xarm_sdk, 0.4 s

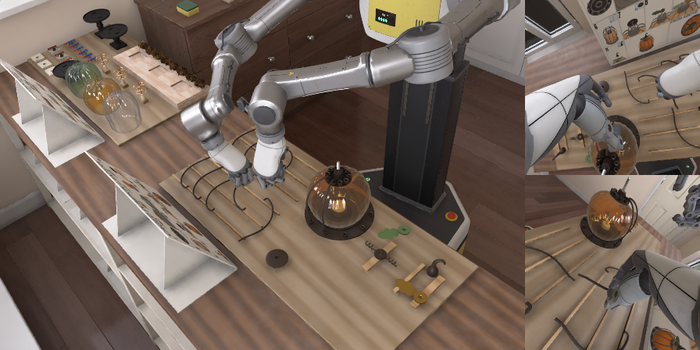R 668 -190 865, -7 -8 -99, 0 100 -8, 0, tips 19 44 122, 20 57 124, 7 48 72, -11 45 63. L 682 -27 1014, -61 -9 -79, -78 -11 61, 26, tips 15 -21 122, 17 -80 123, 6 -47 80, -10 -43 71. Base. Camera 1386 620 1903, -51 -51 -69, -63 77 -10
right.set_servo_cartesian([668.4, -189.6, 865.1, -175.4, -3.9, 179.6])
right.set_gripper_position(0)
right.move_thumb(18.5, 43.8, 122.3)
right.move_index(19.6, 57.3, 123.5)
right.move_middle(6.9, 47.9, 71.5)
right.move_ring(-10.6, 45.1, 63.5)
left.set_servo_cartesian([682.1, -26.7, 1013.5, 142.3, -0.3, -81.8])
left.set_gripper_position(213)
left.move_thumb(14.9, -21.3, 121.9)
left.move_index(17.1, -79.9, 123.1)
left.move_middle(6.3, -47.0, 80.1)
left.move_ring(-10.3, -43.2, 71.1)
base.move(0.0, 0.0, 0.0)

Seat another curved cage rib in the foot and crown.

right.set_servo_cartesian([639.5, -138.6, 903.3, -167.2, 14.5, 199.2])
right.set_gripper_position(2)
right.move_thumb(19.5, 52.3, 118.4)
right.move_index(21.5, 49.5, 119.8)
right.move_middle(6.9, 48.5, 68.3)
right.move_ring(-10.6, 46.6, 60.6)
left.set_servo_cartesian([682.3, -26.6, 1013.3, 142.3, -0.3, -81.8])
left.set_gripper_position(212)
left.move_thumb(14.8, -21.2, 121.9)
left.move_middle(6.2, -47.0, 80.2)
left.move_ring(-10.3, -43.2, 71.2)
base.move(-0.2, -0.2, 0.0)
